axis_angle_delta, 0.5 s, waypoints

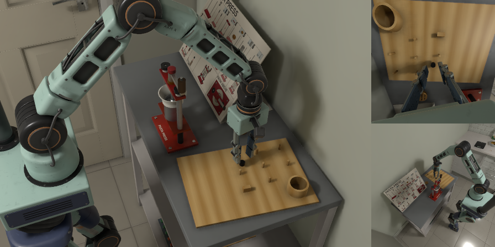R 544 -58 60, 0 0 -100, -98 -17 0, 34. Base. Camera 82 -848 1089, 24 66 -71, 94 -35 -1

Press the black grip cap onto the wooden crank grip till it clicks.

position: 0.0 0.0 -2.9
base: 0.0 0.0 0.0
